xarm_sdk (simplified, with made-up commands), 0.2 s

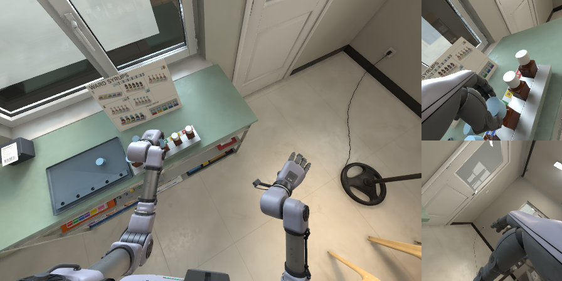R 390 -304 244, 37 -38 -85, 75 -42 52, 96, tips 15 -12 123, 26 105 124, 5 106 125, -16 106 122, -40 102 103. L 479 294 136, 3 2 -100, -100 -7 -3, 39, tips 15 -19 124, 23 -73 125, 5 -74 126, -12 -42 56, -28 -40 51. Base. Camera 216 6 916, 36 4 -93, 10 -99 0
right.set_servo_cartesian([389.8, -303.8, 244.3, 148.7, 7.7, 56.3])
right.set_gripper_position(850)
right.move_thumb(15.0, -12.1, 123.1)
right.move_index(25.9, 105.5, 124.4)
right.move_middle(5.0, 106.4, 125.3)
right.move_ring(-16.1, 106.2, 121.7)
right.move_little(-39.7, 102.0, 103.2)
left.set_servo_cartesian([478.8, 293.8, 136.3, -178.1, 1.2, -85.7])
left.set_gripper_position(349)
left.move_thumb(15.1, -19.3, 124.3)
left.move_index(22.9, -73.3, 125.4)
left.move_middle(5.0, -74.1, 125.8)
left.move_ring(-11.7, -42.3, 55.9)
left.move_little(-27.6, -39.5, 50.9)
base.move(0.0, 0.0, 0.0)

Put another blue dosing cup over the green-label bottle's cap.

right.set_servo_cartesian([389.8, -303.9, 244.4, 148.7, 7.7, 56.3])
right.move_thumb(15.0, -12.0, 123.1)
right.move_index(25.9, 105.4, 124.4)
right.move_ring(-16.1, 106.2, 121.8)
left.set_servo_cartesian([478.8, 293.9, 136.1, -178.1, 1.2, -85.7])
left.set_gripper_position(469)
left.move_thumb(15.1, -10.3, 124.3)
left.move_index(23.8, -81.3, 125.4)
left.move_middle(5.0, -83.1, 124.8)
left.move_ring(-11.7, -41.3, 60.9)
left.move_little(-27.6, -38.5, 54.9)
base.move(0.1, 0.0, 0.0)
